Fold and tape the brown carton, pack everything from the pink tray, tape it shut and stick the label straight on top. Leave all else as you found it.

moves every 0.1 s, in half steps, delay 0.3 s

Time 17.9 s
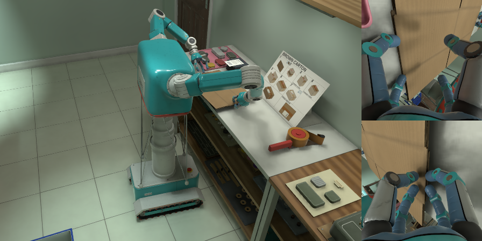C538 R591765642469572562460549422019t500484624i517500623m500517624r484500623e585676562 L541767735536562430583445494085t500550623i549500623m500451623r450500623e462697790

R479434535i497500499e482456518 L498500499488502493500
R473436544e483458526 L499500496488502493500
R468436554e485460532 L502500493486502494500
R465440563m500497500e486466538
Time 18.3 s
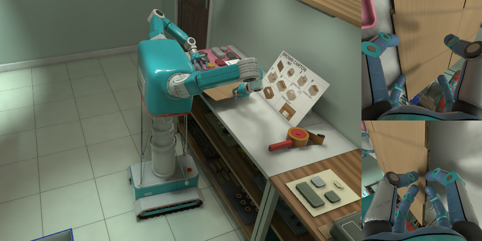C538 R590750646470573562460549422019t500484624i517500623m500517623r484500623e581666563 L540767737538556426581441498086t500550623i550500622m500450623r450500623e460698789

R467442562e484468538 L503502491494500495500
R467448558i497500500e484470538 L500500492497500497500i500500501
R467454558i497500500e487474539 L500500494m500499501
R471460555e488478537
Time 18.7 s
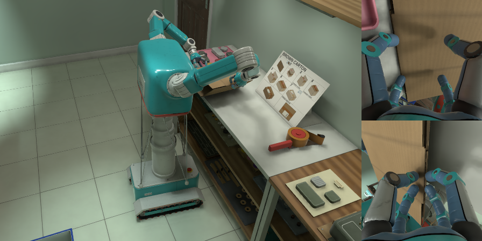C538 R584739657469573561460549422018t500484624i516500623m500516623r484500623e577658570 L541767736539551424579439500087t500550623i550500623m500450623r450500623e460699790

R471468550e490484536 Li499500500m500501500r503500501
R471478549i496500499e493490538 Lr507500502
R471488550i496500498m500497499r501500499e495496539 Lt500497500i496500500m500504500
R475498547m500498499e500502540 Lt500493500i490500500m500509500r512500501
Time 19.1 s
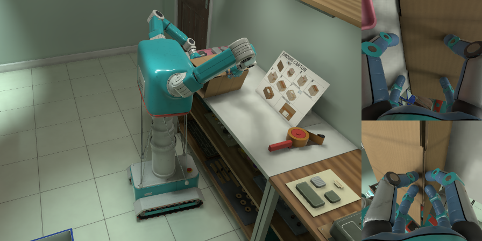C538 R578730669469573561461549422018t500484624i516500624m500516623r484500624e573652577 L541767736539549422579439501087t500550623i550500623m500449623r445500622e460699790

R476506545e502506541 Lt500490499i486500499m500513499r514500499
R477516542m500501500e506510540 Lt500503500i503500500m500497500r499500500
R478524538i498500499e510516539 Lm500493500
R483528528e510518533 Lr490500500
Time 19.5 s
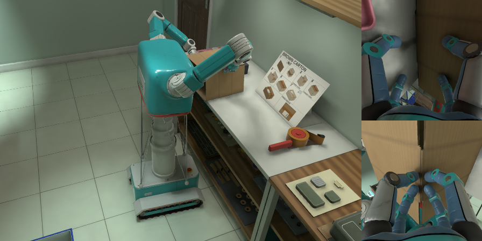C538 R573730678469572561460549422016t500484624i515500623m500514623r484500623e573652586 L541767736539550423579439501073t500544623i542500623m500457623r455500623e460700790

R489524520 Lr492500500
R493514511i499500500 Lt500503500i503500500r493500500
Ri501500500 Li503500500m500497500r494500500
Ri502500501 Lt500501500i503500500m500496500
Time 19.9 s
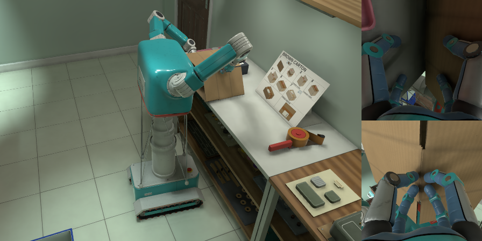C538 R570736684469572561460549422018t500484624i513500622m500515623r484500623e574655593 L541767736540550423579439501083t500549623i548500623m500452623r452500623e460700790

Li503500500
R501494496502500501500t500496500i506500501m500505501r496500501 Li503500500m500496500r496500500
R511484476515500508500t500488499i515500500m500515500r488500500 Lt500499500i503500500m500496500
R522474456527500513500t500480499i526500499m500526499r480500500 Li504500500r497500500
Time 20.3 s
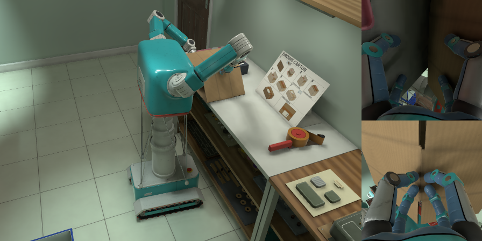C538 R569737684469572562460549422018t500484624i515500623m500515623r484500623e575656593 L541767736540550423579439501085t500550623i549500623m500452623r449500623e460700790

R526472442532500515500t500475500i535500498m500531498r474500500 Lm500495500r498500500
R523472439532500517500t500477500i528500499m500526499r475500500 L498498501498500499500r502500500
R521476439532500517500i515500500m500514500 L490488503486500494500r503500500
R517482438532498517500i504500501m500505501 L484474501473500487500r503500500
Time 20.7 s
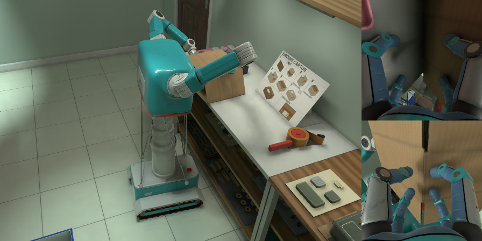C538 R574731675462555574455559433067t500461623i542500622m500541623r463500624e581664576 L541767735540550423579439501086t500550623i550500623m500451623r447500623e460700790

R508486437534498517500i499500501e501570412 L476458484468500483500i499500500m500501500r502500500
R502490437534500517500e492566419 L469450466467500481500
R494494439532500517500m500499500e488570424 L470448455467500481500i498500500m500503500
R488498441532500517500 L475452451468500483500m500502500
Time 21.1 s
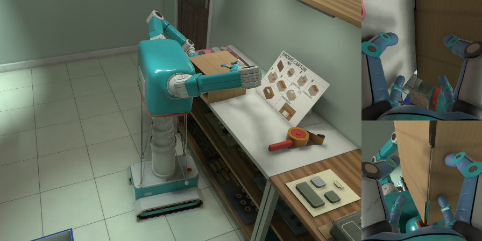C538 R577727662457530585447568449086t500451623i551500623m500551623r451500623e584680554 L537760733543530415573433513088t500549623i552500623m500448623r449500623e458700789

R484506448532498517500 L484460453471500486500
R481514458532498515500 L493468456475500487500
R480528468527500515500 L502476460485500492500
R482540476522500512500 L510484465
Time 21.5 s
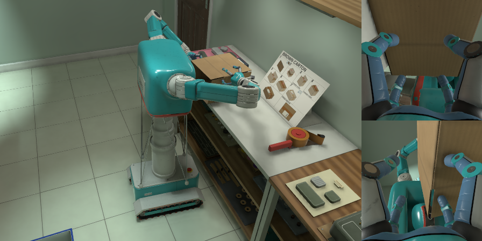C538 R575727650454503589438571466086t500451623i550500623m500550623r450500623e580694539 L533750723546505411565429529086t500549623i550500623m500450623r450500623e455700789

R484554488510500505500 L513492473
R486566502497500497500e508532514 L509498481
R486564517487500491500
R485554521483500491500 L499498498
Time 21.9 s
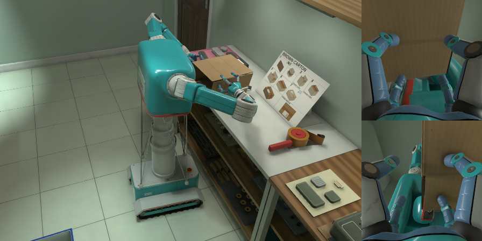C538 R571735645455489589433570475086t500451623i550500623m500550623r450500623e579708536 L534747716546500411563429532086t500549623i550500623m500450623r450500623e456705789

R492538515484500496500
Rt500504500i495500500m500495500r509500501
R500500500498500499500t500508500i488500499m500488499r512500500
R498498499t500510500i486500499m500486499r514500500
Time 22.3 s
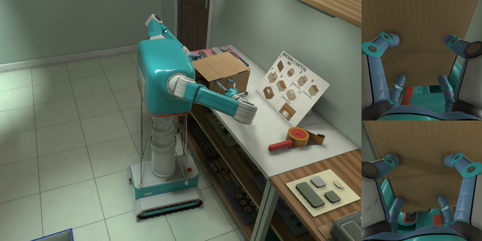C538 R569747649454499589437570468086t500450623i550500623m500550623r448500623e581710540 L535748716546500411563429532086t500549623i550500623m500450623r450500623e457706790

R498498501t500497500i504500500m500504500r499500500 L499498498
R495496510 L505498488
R492496515r491500500 L509498481
Rt500495500r493500500
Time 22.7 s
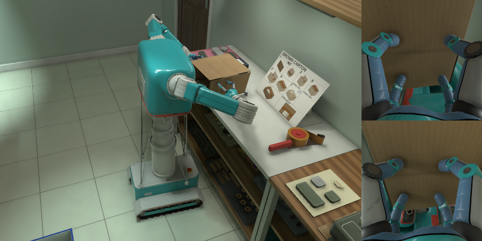C538 R569747649454500589437571468074t500455623i543500623m500542623r457500623e582710540 L535748715546500411563429532086t500549623i550500623m500450623r450500623e457706790

R497494503m500502500 L500494494r501500500
R499480502497498505500i503500501r496500500 L503480497497502503500
R504464505495498512500t500498500 L508464500493502511500r501500500
R508448506493500517500r499500500 L515448502491502517500
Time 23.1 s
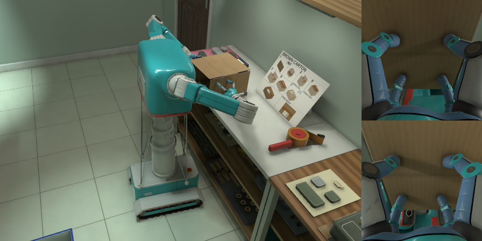C538 R569747650455500589437571468085t500450623i548500623m500549623r450500623e582711540 L536747714546501411563429532086t500549623i550500623m500450623r450500623e457708790

R512436507490500522500r501500500 L520436502487502521500
R517432509488500529500t500501500r502500500 L523432501485502526500i497500500
R520436511485500534500t500502500 L526436503482502530500
R519440509483500534500i498500500r502500500 L528440504481502533500i496500501
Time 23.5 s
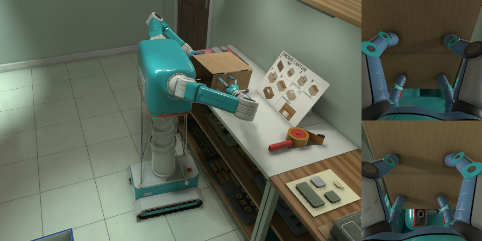C538 R571738651455501589429561464087t500448623i551500623m500549623r448500623e582703540 L539738715545501411571440536086t500549623i552500623m500450623r451500623e458701789

R519444509483500534500 L528442504481502533500
R519448509486500536500i497500500r502500500 L528446504481502533500
R522452510486500536500t500502501 L528452504481500533500i495500501
R522458510486500536500t500502501i496500501 L528458504481500533500
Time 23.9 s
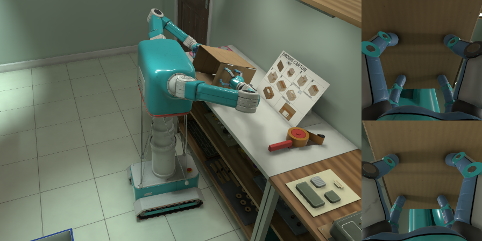C538 R577726652456501590416536459087t500449623i552500623m500549623r449500623e581694541 L545726716544501410584464541086t500549623i552500623m500450623r450500623e460695789

R519464509484500536500 L528464504481502533500
R519468509484500536500t500502500i496500501 L528470502481502533500i495500500
R519474509486500536500i496500501r499500500 L528474502481502535500
R517480509486500536500i495500501 L526480503481500535500
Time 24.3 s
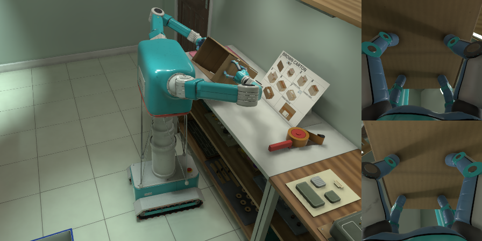C538 R583717654457501590410504457086t500450624i552500623m500549623r451500623e581688543 L552717718543501410590495543086t500549623i551500623m500450623r450500623e462695789

R517486509486500536500 L526486503481500533500i496500501
R517492507486500538500 L526492503481500533500
R517498507486500538500 L525498501481502535500
R517504507486500536500t500499500i496500500 L525506499481500535500
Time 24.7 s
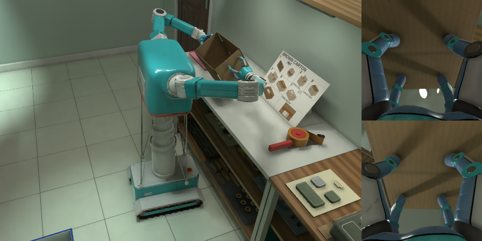C538 R588714655458501591412476459085t500451623i550500623m500549623r450500623e582684546 L557714720543501409588525541086t500549623i549500623m500450623r450500623e467697790

R517510507486502536500 L525512499481500535500
R516520506486502538500 L523522501481500535500
R514530506488502537500 L523530499483500532500i498500500
R510532505490502528500 L518532499487500525500
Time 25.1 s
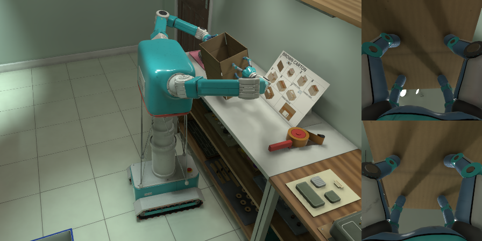C538 R593717656458501591422449465085t500451623i549500623m500549623r450500623e583684549 L563717720541501409578552536086t500549623i549500623m500450623r450500623e472700791

R506526505492500521500 L514528498489500520500
R504520505494500516500 L508522498492498515500
R501514504497502511500i499500501 L505514496495498510500i499500501
R497508503 L503510497
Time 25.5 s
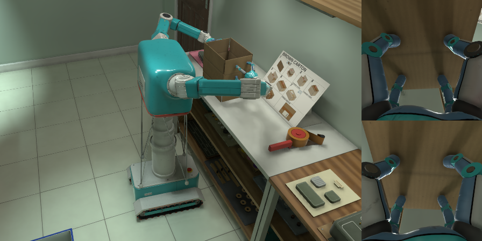C538 R596724656458501591433432470085t500450623i548500623m500549623r450500623e585687552 L566724721540501408567568530086t500549623i549500623m500450623r450500623e477704791

R497504503 L501506496
R497502505i499500501 Li500500501
hold
R495496504
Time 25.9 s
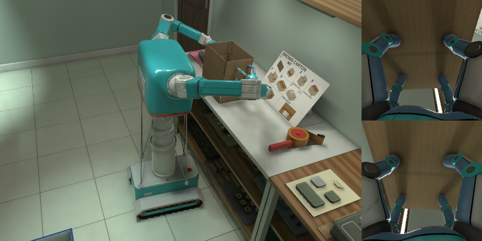C538 R596726656459501591435430472085t500450623i549500623m500549623r450500623e586688553 L567726721541501409564571529086t500549623i549500623m500450623r450500623e478706791

hold
Li499500500
R494494502i498500500 L499496496
R494490493 L490494503
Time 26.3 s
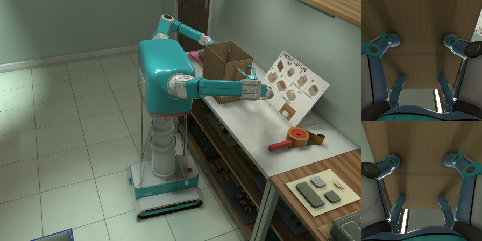C538 R596727656459501591435430472085t500451623i550500623m500549623r450500623e586689553 L567726721540501409564571529086t500549623i550500624m500450623r450500623e478706791

R490486482 L480490508
R474490476i500500499 L465492500i501500500
R459494481i501500500 L459496483i501500500
R466496498 L476498476
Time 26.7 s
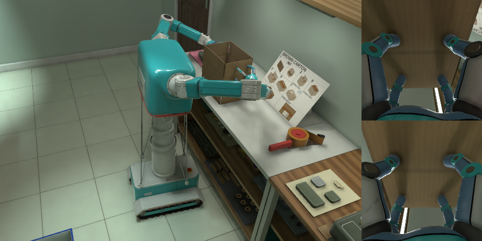C538 R595725654459500591435430471086t500450623i548500623m500549623r450500623e585688551 L564726722541500409564571529086t500549623i549500623m500450623r450500623e476705791

R483498513498500501500 L498496480502500499500
R493498517486498496500 L506496486512502507500
R490494516474498489500 L506494486525500513500
R488494516469500486500r501500500e490440524 L506494484531498514500
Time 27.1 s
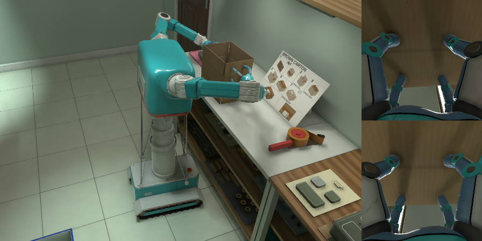C538 R589725653460501592435429472085t500450623i549500623m500549623r450500623e583688548 L560725718541501409564570530086t500549623i550500623m500450623r450500623e473703791

R488496516468500485500e488436529 L506496484533498513500
R489496518468500485500i501500500 L507498483531498514500
R489498518466500485500 L507498483532498515500
R489500518466500485500i501500501r502500501 L507500483534498515500
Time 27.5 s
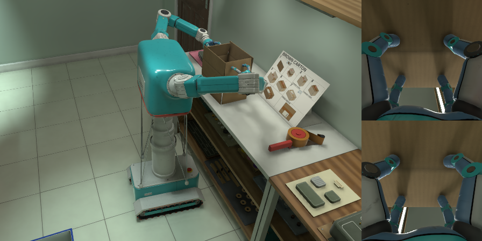C538 R589725655460524589429431487086t500450623i549500623m500550623r449500623e581676551 L561725716539524411558569544087t500549623i550500623m500449623r450500623e474695790

R489500518466500485500 L507500483534498515500
R489502518466500485500i501500501 L506500484534498515500r499500500
R489502518466500485500 L506502484534498515500m500502500
R490504516466500485500e477450555 L506504486534498515500
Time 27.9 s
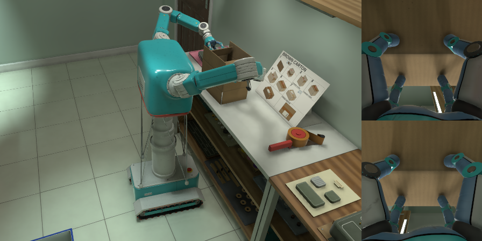C538 R587725658465552578420440505086t500450623i551500623m500550623r450500623e577662559 L562726714534552422550560562087t500549623i551500623m500449623r451500623e479689789

R490504516468500485500r502500500e477458555 L506504486532498515500m500501501
R490506516466498485500i498500500e474462560 L507506488534498515500i499500500m500501501r499500501
R492506515466498485500t500500499m500501501e473464563 L507506488534498515500e552466478
R491508513466500485500r501500500e471468563 L507506488534498515500
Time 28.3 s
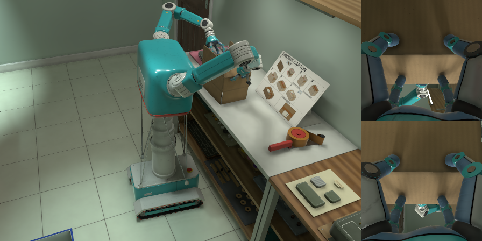C538 R586727660472573563414452518086t500450623i551500623m500549623r451500623e571651570 L563727712528572437544549575086t500549623i551500623m500451623r450500623e486683786

R493508512466500485500i498500500e470472566 L505508488534498515500i498500500r501500500
R493508512466500485500t500501500i498500500r499500500e470476567 L505508490534498515500t500500501
R493508511466500485500e470480566 L505508490534498515500m500500501
R495510510466502485500t500501501m500501500e470488566 L505510490536498514500
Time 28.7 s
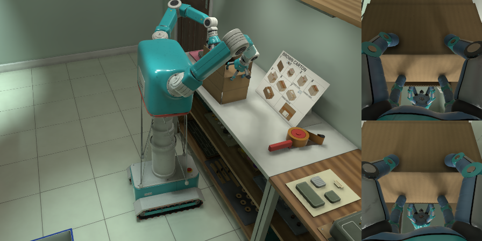C538 R586728661479587546410465527086t500449622i551500623m500549623r452500623e565644583 L563729710520586454540536584086t500550623i551500623m500451623r449500624e497677782

R495510510466502483500t500502501i498500500r499500500e472492565 L504510493536500514500
R496510507466500483500i497500500m500501500r499500500e473496563 L504510493534500515500t500499500
R496510507469500486500e478502559 L504510493531498514500i497500500
R497508505481500491500t500502500e486504538 L503508495521498508500
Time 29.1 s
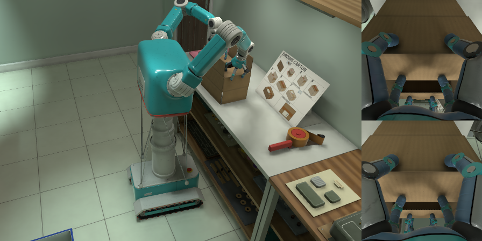C538 R585730662490597523408482534087t500449623i551500623m500550623r451500623e559641596 L564731709510597477537518591087t500551624i551500623m500451624r450500623e508671774

Re494502516 Lt500498500
hold
Rt500502500
R500498500 L500500500t500498499i496500500m500500499
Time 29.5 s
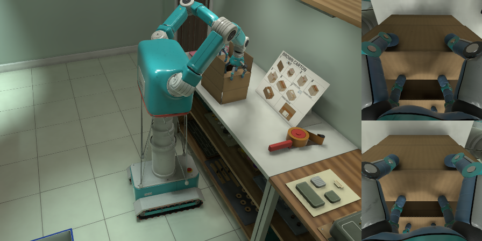C538 R585732662496600508407493535087t500450623i550500623m500550623r451500623e556641604 L564732709504600492536507593087t500551624i551500623m500450624r450500623e515668768

R506484484502500501500e515500468 L493492512
R513464467507500502500m500499500e527498429 L489482524498500499500t500498499
R513444459516500506500i499500500e533502400 L487462527495500497500i499500500
R504436465524500511500t500499500i501500500e532508390 L489448520493502496500t500501500i502500500r502500500
R498452465529500514500m500498500e526516392 L498444507493508496500r503500500
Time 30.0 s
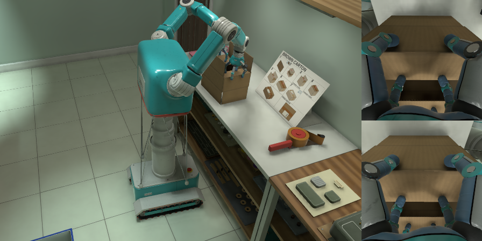C538 R586728659495599511407491535087t500451623i548500623m500552623r450500623e559641596 L563730711504599491536507593086t500549623i548500623m500450623r449500623e512668770

R493474464533500513500m500499500e520522400 L506448492495514497500t500501501
R493484464534500515500i501500500 L511460482500518500500r501500500
R492484465534500515500 L514468477504520499500
R492486465534500515500 L516474476506522500500r499500500
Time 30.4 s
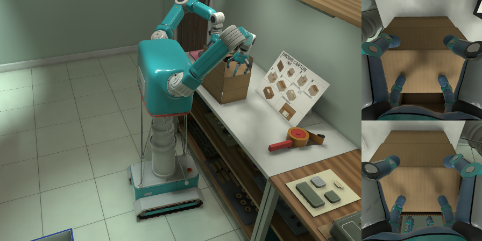C538 R587719653487595529408478532086t500451623i549500623m500550623r450500623e564644573 L562721714506599486540511591086t500549623i549500623m500450623r450500623e507666772

R492486465534500515500 L516474476506522500500
R492486465534500517500 L513474475504522501500
R492486465534500517500 L513474475504522501500
R490486466534500515500 L515476474506522498500
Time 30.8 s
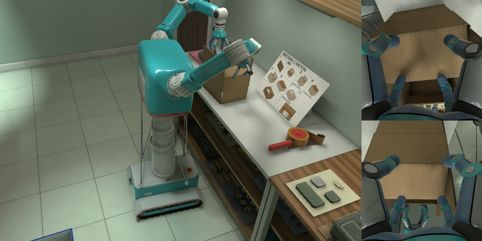C538 R585715645476580554412458523086t500450623i549500623m500550623r450500623e566652553 L566714708504599488555508583086t500549623i549500623m500450623r450500623e513664766

R489488470534498515500 L515480474506522498500
R484494482534498515500 L515486474504522501500
R479498492534500515500 L517492472504522501500
R476500497534500515500 L516496470506522500500
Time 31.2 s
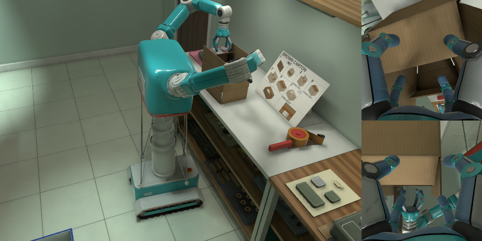C538 R583712639469563571417446512086t500450623i549500623m500550623r450500623e566664537 L569709704503600491567505574086t500549623i549500623m500450623r450500623e519662760

R475502499534500515500 L516496470506522498500
R475502501534500515500 L518496470504522499500
R475502501534500515500 L519496471504522501500
R473502502534500515500 L518496470504522501500
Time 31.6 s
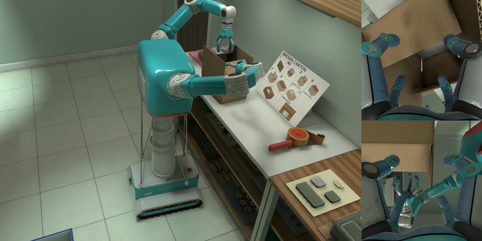C538 R578712638462536585425434494086t500450623i549500623m500550623r450500623e566674530 L573708697501600495580502560086t500549623i549500623m500450623r450500623e525661754

R475502501532500515500e508534491 L516496470504520499500
R481500499526500511500 L512496478504516499500
R485500500519498507500 L508496485504512499500
R492498500509498503500 L502496491502506499500
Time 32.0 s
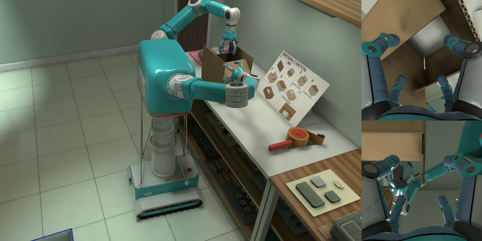C538 R573712638460513591432430479086t500450623i549500623m500550623r450500623e567683527 L577708691500600498588501548086t500549623i549500623m500450623r450500623e531662746

R496498501502500501500 L499498496
L498498501
hold
R498498499
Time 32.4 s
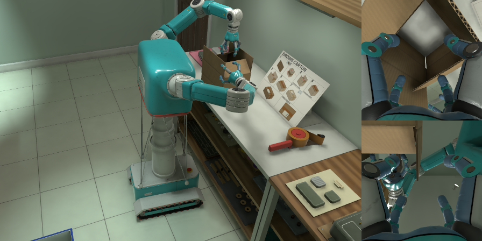C538 R571712638459500591435429471086t500450623i549500623m500550623r450500623e568686526 L579708688500600500591500541086t500549623i549500623m500450623r450500623e532662744

hold
hold
L498496501
hold
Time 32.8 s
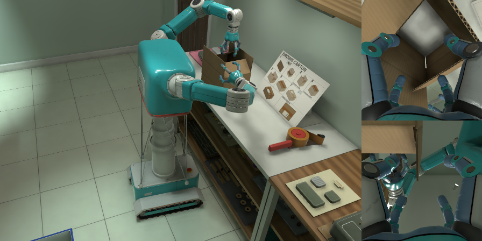C538 R571712638459500591435429471086t500450623i549500623m500550623r450500623e568686526 L579708688500600500591500541086t500549623i549500623m500450623r450500623e532662744

L498498501
hold
hold
Lt500481500i509500501m500516501r492500501
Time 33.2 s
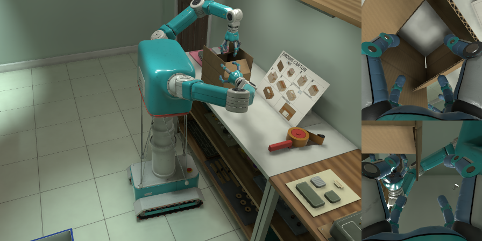C538 R571712638459500591435429471086t500450623i549500623m500550623r450500623e568686526 L579708688500600500591500541086t500549623i549500623m500450623r450500623e532662744

Lt500481503i514500499m500509504r484500498
Lt500476500i520500496m500516500r479500496
Lt500470490i518500495m500518497r481500495
Lt500466482i514500496m500520496r486500496
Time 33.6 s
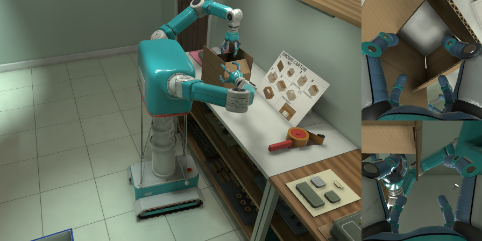C538 R571712638459500591435429471086t500450623i549500623m500550623r450500623e568686526 L579708688500600500591500541064t500536625i556500624m500458624r443500624e532662744

Lt500470481i510500498m500516497r490500497
Lt500477482i507500498m500514497r492500497
Lt500482483i507500498m500514496r493500498
Lt500484483i507500498m500514496r494500498
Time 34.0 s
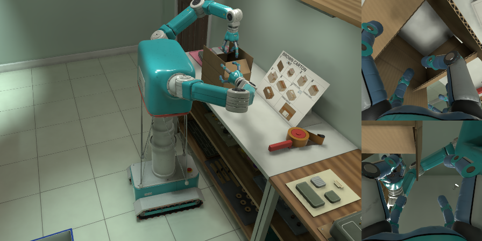C538 R571712638459500591435429471086t500450623i549500623m500550623r450500623e568686526 L579708688500600500591500541003t500495607i576500619m500479621r423500619e532662744

Lt500490487i506500498m500513495r494500498
Lt500495490i506500497m500513494r494500497
Lt500497494i506500497m500513494r495500498
Rt500504500i496500500m500496500r504500500 Lm500513493r497500498
